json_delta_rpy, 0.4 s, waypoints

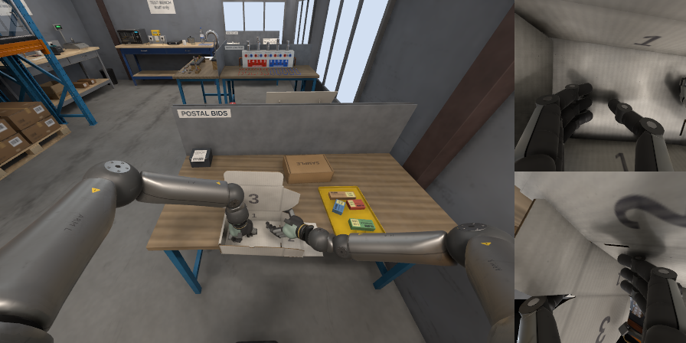R 603 -100 46, 69 53 -49, -72 57 -40, 67, tips 0 -46 145, 23 34 146, 0 38 146, -23 39 146. L 544 46 22, 20 -4 -98, -3 -100 4, 23, tips 0 21 145, 23 -21 146, 0 -20 146, -23 -17 143. Base. Camera 136 -3 747, 75 -2 -66, -3 -100 0

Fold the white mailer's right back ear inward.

{"right": {"position": {"x": 4.5, "y": 6.1, "z": 6.9}, "rotation": {"roll": -1.0, "pitch": 0.2, "yaw": -2.0}, "grip": 0.54, "thumb": {"thumb_x": 0.0, "thumb_y": 1.3, "thumb_z": 0.1}, "index": {"index_x": 0.0, "index_y": 7.1, "index_z": -0.1}, "middle": {"middle_x": 0.0, "middle_y": 3.0, "middle_z": 0.0}, "ring": {"ring_x": 0.0, "ring_y": 3.1, "ring_z": 0.0}}, "left": {"position": {"x": -1.1, "y": -1.5, "z": -8.5}, "rotation": {"roll": -0.7, "pitch": -0.4, "yaw": 0.1}, "thumb": {"thumb_x": 0.0, "thumb_y": 0.5, "thumb_z": 0.1}, "index": {"index_x": 0.0, "index_y": -0.1, "index_z": 0.1}, "middle": {"middle_x": 0.0, "middle_y": -0.4, "middle_z": 0.1}, "ring": {"ring_x": 0.0, "ring_y": -4.9, "ring_z": 6.0}}, "base": {"forward": 0.1, "left": 0.0, "turn_left": 0.0}}
